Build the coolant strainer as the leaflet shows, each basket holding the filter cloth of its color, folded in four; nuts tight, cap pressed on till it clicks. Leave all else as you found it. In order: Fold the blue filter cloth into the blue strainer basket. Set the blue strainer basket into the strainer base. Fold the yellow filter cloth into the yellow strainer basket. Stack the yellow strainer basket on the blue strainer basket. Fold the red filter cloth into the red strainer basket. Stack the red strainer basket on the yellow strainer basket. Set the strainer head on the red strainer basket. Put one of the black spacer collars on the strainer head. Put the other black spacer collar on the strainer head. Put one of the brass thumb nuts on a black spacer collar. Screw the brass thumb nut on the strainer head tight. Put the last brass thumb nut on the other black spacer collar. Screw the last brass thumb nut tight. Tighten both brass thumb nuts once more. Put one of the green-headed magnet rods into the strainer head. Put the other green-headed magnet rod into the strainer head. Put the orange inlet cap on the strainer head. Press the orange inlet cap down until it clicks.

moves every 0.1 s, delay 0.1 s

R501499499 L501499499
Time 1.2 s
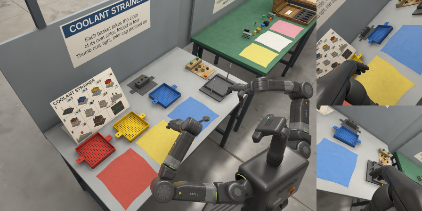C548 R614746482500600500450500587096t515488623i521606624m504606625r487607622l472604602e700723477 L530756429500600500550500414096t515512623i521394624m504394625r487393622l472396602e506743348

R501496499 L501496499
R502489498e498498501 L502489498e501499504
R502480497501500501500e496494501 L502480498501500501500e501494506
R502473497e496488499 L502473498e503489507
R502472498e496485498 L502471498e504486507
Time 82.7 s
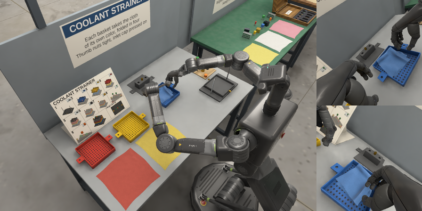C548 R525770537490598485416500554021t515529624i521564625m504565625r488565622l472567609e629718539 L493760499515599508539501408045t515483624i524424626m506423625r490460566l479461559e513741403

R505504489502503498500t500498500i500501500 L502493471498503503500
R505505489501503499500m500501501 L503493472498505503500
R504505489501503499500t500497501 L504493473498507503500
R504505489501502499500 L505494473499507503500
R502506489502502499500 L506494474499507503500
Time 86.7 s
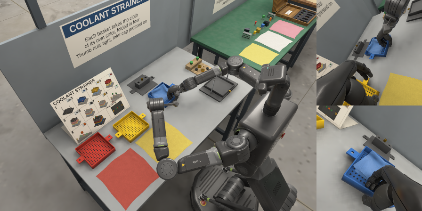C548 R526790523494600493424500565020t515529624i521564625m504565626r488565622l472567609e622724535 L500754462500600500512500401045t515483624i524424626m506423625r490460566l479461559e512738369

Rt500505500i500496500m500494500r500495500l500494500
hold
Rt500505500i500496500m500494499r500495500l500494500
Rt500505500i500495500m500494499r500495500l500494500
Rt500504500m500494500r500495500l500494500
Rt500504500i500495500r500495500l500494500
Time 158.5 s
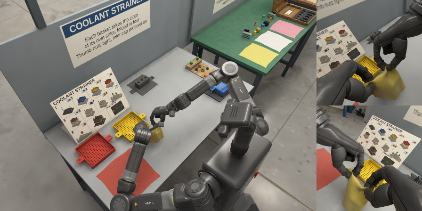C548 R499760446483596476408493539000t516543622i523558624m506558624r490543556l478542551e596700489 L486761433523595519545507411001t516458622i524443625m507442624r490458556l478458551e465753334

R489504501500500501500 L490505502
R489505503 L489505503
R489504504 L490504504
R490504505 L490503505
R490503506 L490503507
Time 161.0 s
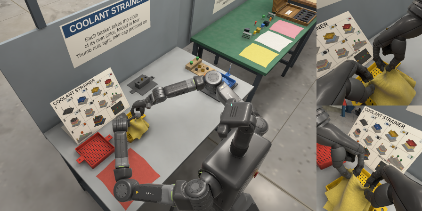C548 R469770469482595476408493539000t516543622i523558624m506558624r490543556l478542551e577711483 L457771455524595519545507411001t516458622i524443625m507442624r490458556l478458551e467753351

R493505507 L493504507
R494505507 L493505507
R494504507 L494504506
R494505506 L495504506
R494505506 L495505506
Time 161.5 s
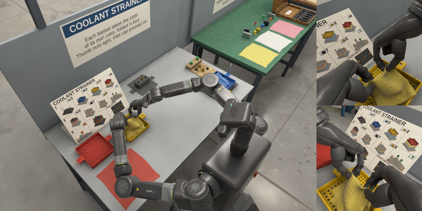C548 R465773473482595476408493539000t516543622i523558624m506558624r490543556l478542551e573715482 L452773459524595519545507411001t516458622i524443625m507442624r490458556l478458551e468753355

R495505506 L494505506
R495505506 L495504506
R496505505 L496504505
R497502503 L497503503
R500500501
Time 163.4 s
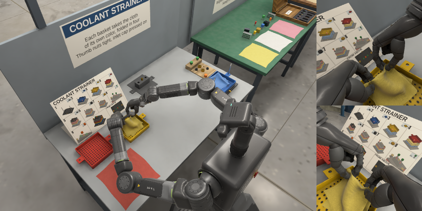C548 R460777478482595476408493539000t516543622i523558624m506558624r490543556l478542551e569721479 L448778463524595519545507411001t516458622i524443625m507442624r490458556l478458551e469753359

R496502505 L498503503
R496503505 L497504504
R495503505 L497504504
R495504506 L498503504
R496503505 L498503504
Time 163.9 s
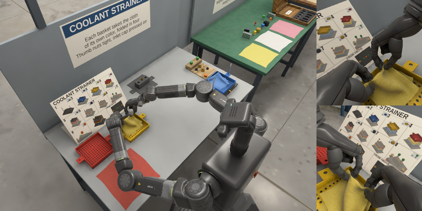C548 R457779480482595476408493539000t516543622i523558624m506558624r490543556l478542551e566724477 L446780465524595519545507411001t516458622i524443625m507442624r490458556l478458551e470753362

R497503504 L498503504
R497502504 L498502503
R497503504 L499502503
R497502503 L499502503
R498502503 L499502502
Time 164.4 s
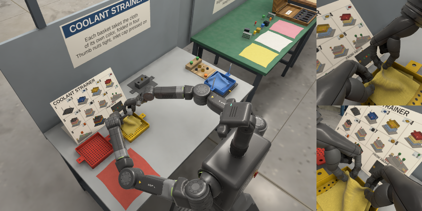C548 R454781483482595476408493539000t516543622i523558624m506558624r490543556l478542551e563727474 L445782467524595519545507411001t516458622i524443625m507442624r490458556l478458551e471753364

hold
L501499500
hold
hold
R502500500 L501500499
R503502500 L502502499
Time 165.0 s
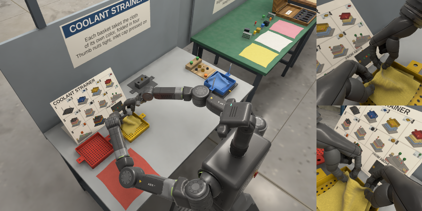C548 R453782484482595476408493539000t516543622i523558624m506558624r490543556l478542551e561728472 L444783468524595519545507411001t516458622i524443625m507442624r490458556l478458551e472753365

R504503499 L502503499
R504503499 L502502500
R505503499 L503502499
R505504499 L504502499
R506503498 L504503499
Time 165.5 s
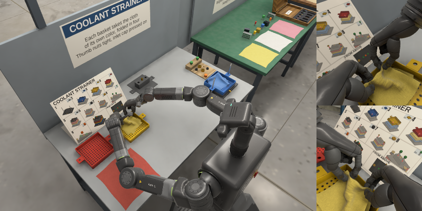C548 R455784484482595476408493539000t516543622i523558624m506558624r490543556l478542551e562729473 L445785468524595519545507411001t516458622i524443625m507442624r490458556l478458551e472753365

R506502497 L504501499
R507501497 L504501498
R507501497 L505501498
R507500497e504496503 L505501498
R506500497 L505500498
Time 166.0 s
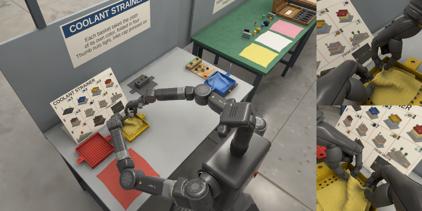C548 R457786483482595476408493539000t516543622i523558624m506558624r490543556l478542551e565729476 L446786467523595519545507411001t516458622i524443625m507442624r490458556l478458551e472755364

R506499496 L504499498
R506500497 L504500498
L503499499
hold
hold
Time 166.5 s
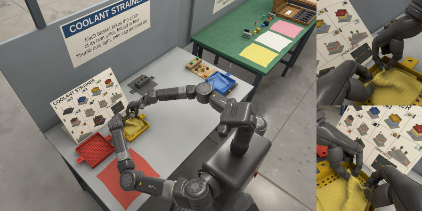C548 R459786482482595476408493539000t516543622i523558624m506558624r490543556l478542551e567727477 L448787467523595519545507411001t516458622i524443625m507442624r490458556l478458551e472755363

hold
R501498499
R501497499t500509497 L502497500
R501496499t500502499i500498499m500499499r500499502l500499501 L501497500t500496498i499503498m499502499r500500502l500501501
R501497500t499491502i501504501m500506501r500499504l501499503 Lt499507501i500495500m500495501r500501503l500501503
R501498500t499483503i501509501m500510502r500497507l501497506 L500498500t499515502i500489500m500490501r500502508l501503506
R501498500t499482503i501510501m500510502r500498508l501498507 L500497501t499517502i500489501m500490501r500501505l501502507
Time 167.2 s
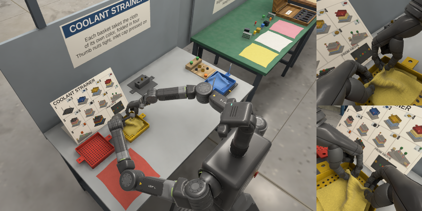C548 R459785482482595476408493539005t516540622i523560625m506561624r490542559l478541553e567727477 L448786467524595519545507411005t516461622i524441624m506440624r490458558l478459553e472755363

R500498500t499488501m500506501 Lt499512502
Rt500495500i500502500m500502500r500500502 L500498501t500505501r500500502
R501498500r500500501l500500501 Lt500501500
R501498500r500500501 L500498501r500500502l500500501
Lr500500502
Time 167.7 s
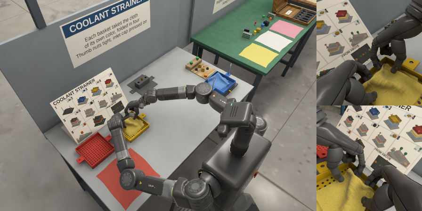C548 R458785482482595476408493539028t515525624i524568625m506568625r490540565l479539559e567727477 L447786468524595519545507411029t515475625i523432625m506431625r490459564l479461559e472755364

R500498500 L500498500
L500498500
R501497500 L500497500
R501493500 L501494500
R501489500 L501490500
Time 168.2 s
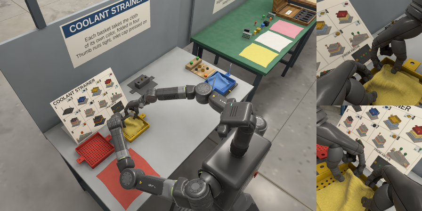C548 R458785482482595476408493539028t515525624i524568625m506568625r490540566l478539559e566727477 L447785468524595519545507411029t515475624i523431625m506431625r490459566l479461560e472754364

R501486500 L501487500
R502485500 L501486499
R502483499 L501485499
R503483499 L501485499
R505483500 L500485498
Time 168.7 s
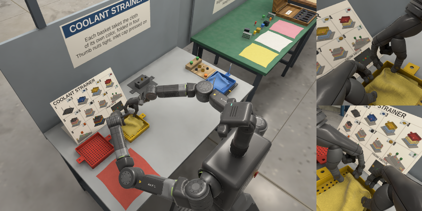C548 R458778482482595476408493539028t515525624i524568625m506568625r490540566l478539559e567724477 L446779468523595519545507411029t515475624i523431625m506431625r490459566l479461560e471752364

R508484501 L500486496e495491498
R510486501 L498486493e494492496
R512487502e510488507 L497487491
R513489501e511490507 L496488489
R512490501e509492506 L496490489
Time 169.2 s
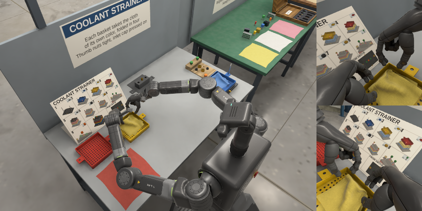C548 R462772483482595476408493539028t515525624i524568625m506568625r490540566l478539559e571719480 L445773465523595519545507411029t515475624i523431625m506431625r490459566l479461560e469749363

R508495500 L497491489
R504497500 L497494489
L498496493
hold
hold
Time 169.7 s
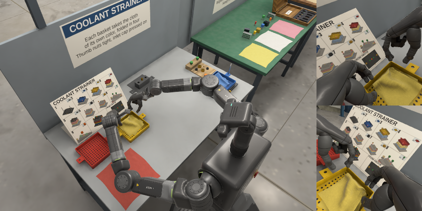C548 R464770483482595476408493539028t515525624i524568625m506568625r490540566l478539559e574717482 L443770461524595519545507411029t515475624i523431625m506431625r490459566l479461560e467748359

hold
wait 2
Rt500505500i500496500m500495500 L497494489499499502500
Rt500505499i500498499m500498499 L492489479499498503500
Rt500502500i500498500m500498500 L489486471498497503500
Rt500498500i500502500m500502500 L490486469498497503500
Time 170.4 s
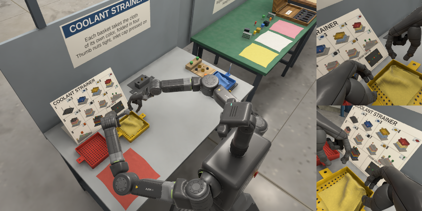C548 R464770483482595476408493539021t515529624i524565625m506565625r490540566l478539559e574717482 L441768456521596519546507412029t515475624i523431625m506431625r490459566l479461560e466748356

R503499496500496500500 L492486467498497503500
R504499492500492500500i500501500 L493485465498497503500
R505500488500490500500 L496486463498497503500
R505500486500489500500t500501500 L499486463498497504500t500501500
R505501485500487500500t500501500i500499500m500499500 L502488462497497504500
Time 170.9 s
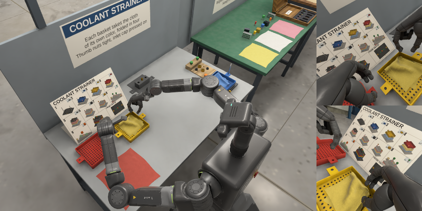C548 R465770480485595474405493529026t515526624i524567625m506567625r490540566l478539559e574718482 L437762439514598517551507414029t515475624i523431625m506431625r490459566l479461560e463746342

R504501485500486501500t500502500i500498500m500498500 L506489462497498503500t500502500i500498500m500498500
R503502484500485501500t500504499m500498499 L510491461496499501500
R502503482500485500500t500502500m500498500 L513491461496500501500t500503500i500497500m500497500
R501504481500484500500t500503500i500499500m500498500 L515491460496500501500t500502500e502491465
R501505480500483500500t500507498i499497499m500497499r500500497l501501498 L518493460496500501500t500503500i500497500m500497500e504490463
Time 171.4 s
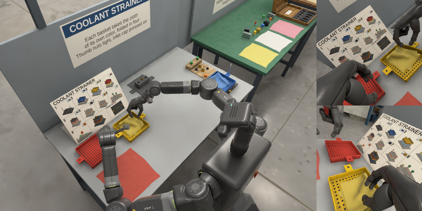C548 R466772472492595472400493505021t515530624i524565625m506565625r490540566l478539559e573724482 L440757419510599512553505415034t515478624i524429625m506429625r490459566l479461560e462744325

R500505481500483501500t499500500i500499500m500499500r501500500l501500500 L519493463m500498500
R499506480500483501500t500505499i500497499m500497499r500500499 L521494466497500501500t500502500i500498500m500498500
R498508481500484500500t500496502i500500501m500501501r500500502 L522496468
R497510481500484500500t501502500i500499500m500499500r499500500 L522497471497500500500t500502500i500498500m500498500
R496512482499486500500t500496501i500501501m500501501r500500501 L522497473497500500500
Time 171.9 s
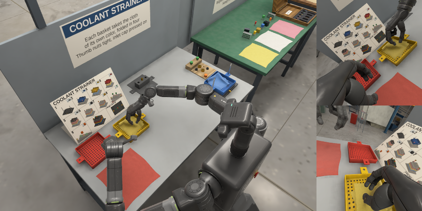C548 R465775462499595470403492477015t515532624i524563625m506563625r490540566l479539559e567730477 L449755401508599508553502415039t515480624i524426625m506426625r490459566l479461560e465740307

R496515483500487500500t500498500 L521497476
R495516485500488500500 L515498485
R495516486500489500500
R494516487500490500500
R495515488500491500500
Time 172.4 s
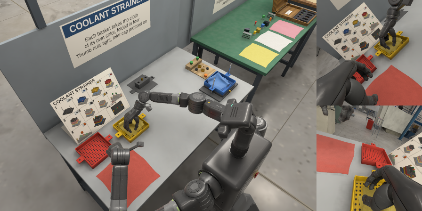C548 R462783454506595470410492457018t515530624i524564626m506563625r490540566l479539559e556734465 L455755393507600505553501415042t515482624i524425625m506424625r490459566l479461560e469736297

R498509492500494501500
hold
hold
hold
hold
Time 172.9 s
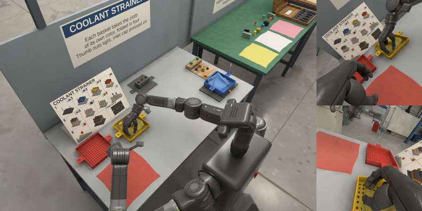C548 R461787451507595471414491450018t515530624i524564626m506563625r490540566l479539559e550735457 L455755394508600505553500415042t515482624i524425625m506424625r490459566l479461560e469736298

hold
R501500499
R502502499
R502503500
R503504500
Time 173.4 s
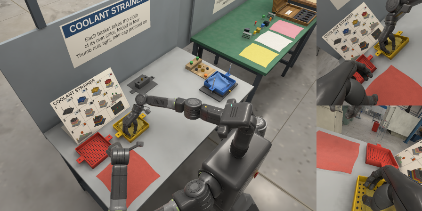C548 R461788451507595471414491450018t515530624i524564626m506563625r490540566l479539559e550736456 L455755393508600505553500415042t515482624i524425625m506424625r490459566l479461560e469736298

R502504499
R502505499
R502504500
R502503499
R503504500m500501500
